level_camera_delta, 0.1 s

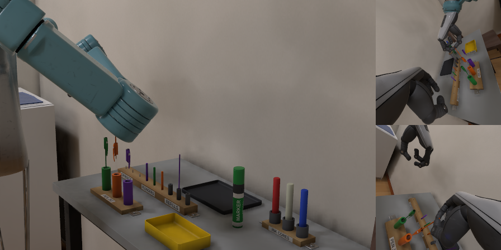R -174 390 1507, 7 99 9, 47 -11 87, 0, tips 18 38 106, 19 51 108, 6 44 65. L -282 377 1681, 11 99 -3, -96 11 26, 5, tips 18 -32 106, 18 -61 108, 6 -43 74. Base. Camera 1384, 0 26 97, 100 -1 0

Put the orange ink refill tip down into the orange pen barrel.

R499529499500500500500t501503500i501497498m500501500 L500500500500500500501t500500500i500501500m500500500 B500500500
